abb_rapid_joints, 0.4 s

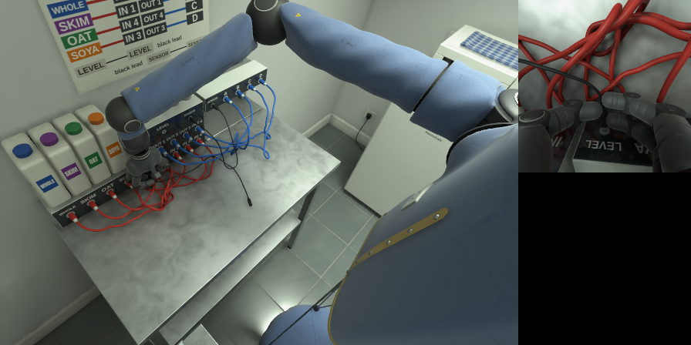R joints 94 5 -119 77 -67 -1 86, 862 47 36, 15 -13 -98, 22 97 -9, 2, tips 0 -15 159, 15 6 160, -15 13 161. Torso joints 796. Base. Camera 244 391 898, 31 -55 -77, -80 -59 10
MoveAbsJ [93.6,4.8,-119.1,77.4,-67.2,-1.4,86.1], vmax, fine, tool0;
g_MoveTo 1.7;
Set_thumb [0.0,-14.8,158.6];
Set_index [15.2,5.6,160.4];
Set_middle [-15.2,13.1,160.6];
Set_torso [796.2];
Set_base [0.0,0.0,0.0];

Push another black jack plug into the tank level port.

MoveAbsJ [93.5,4.7,-119.1,77.0,-67.2,-1.3,85.8], vmax, fine, tool0;
g_MoveTo 0.0;
Set_thumb [0.0,-11.8,157.0];
Set_index [15.2,3.4,159.1];
Set_middle [-15.2,9.7,159.1];
